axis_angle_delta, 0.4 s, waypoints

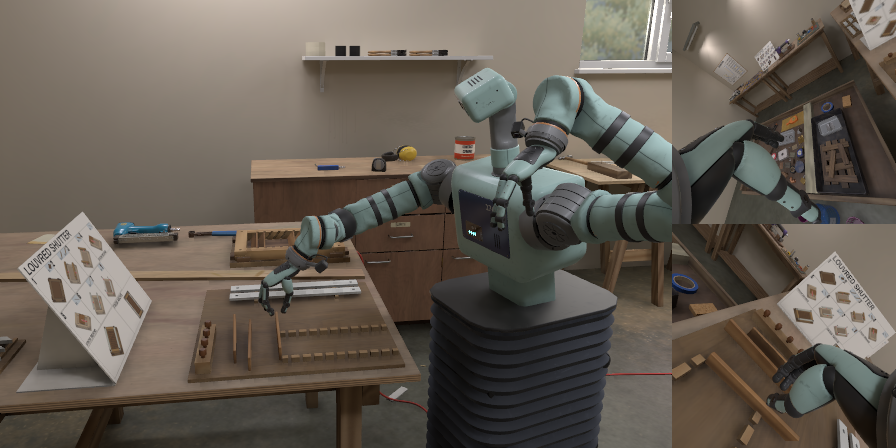R 609 -84 890, -1 -1 -100, 97 -24 0, 14, tips 12 26 105, 20 52 106, 5 53 106. L 342 376 1199, 0 0 -100, -94 -34 1, 81, tips 13 10 103, 18 -89 104, 3 -90 105. Base. Camera 939 1082 1441, -36 -89 -28, -93 38 0

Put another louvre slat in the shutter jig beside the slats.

right position: 0.0 -0.3 -5.0; rotation: 0.69 -0.72 -0.11 0.6; gripper: 1.4; thumb: 0.0 0.0 0.0
left position: 0.0 -0.1 0.0
base: 0.0 0.0 0.0
